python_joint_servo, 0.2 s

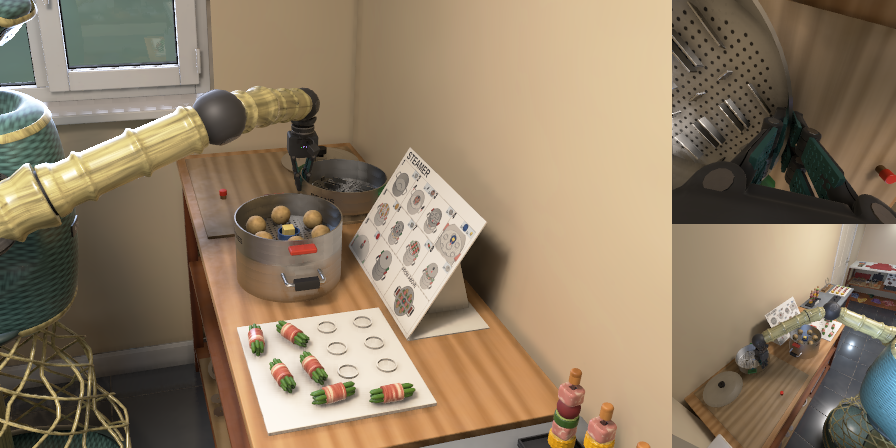R joints 109 -19 64 58 -55 -75 -28, 737 397 72, -2 1 -100, -100 -8 2, 6. Torso joints 579. Base. Camera 598 -1535 927, 11 88 -45, 99 -11 3
arm.servo_j([1.909, -0.324, 1.114, 1.008, -0.960, -1.301, -0.483])
arm.gripper.move(0.006)
torso.move(0.579)
base.move(0.000, 0.000, 0.000)

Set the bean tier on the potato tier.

arm.servo_j([1.959, -0.303, 1.146, 1.030, -0.954, -1.336, -0.462])
arm.gripper.move(0.000)
